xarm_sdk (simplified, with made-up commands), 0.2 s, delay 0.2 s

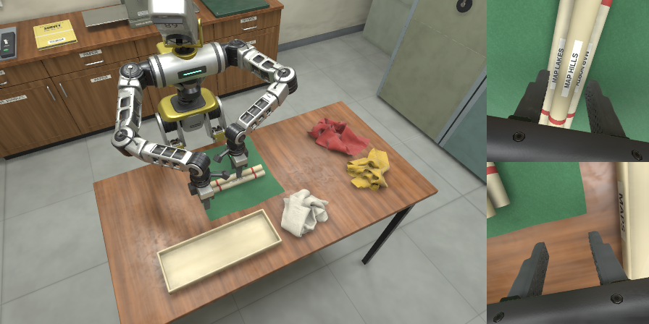R 548 -132 901, 0 0 -100, 100 0 0, 45. L 446 40 874, 0 0 -100, -100 0 0, 40. Base. Camera 1165 -265 1845, -59 28 -76, 42 91 1
right.set_servo_cartesian([547.5, -131.7, 901.3, 179.8, 0.1, 90.1])
right.set_gripper_position(351)
left.set_servo_cartesian([446.2, 40.3, 873.8, -179.9, 0.0, -90.1])
left.set_gripper_position(312)
base.move(0.0, 0.0, 0.0)

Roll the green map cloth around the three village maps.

right.set_servo_cartesian([552.8, -119.0, 883.4, 179.8, 0.1, 90.1])
right.set_gripper_position(286)
left.set_servo_cartesian([495.1, 98.8, 866.4, -179.9, 0.0, -90.0])
left.set_gripper_position(289)
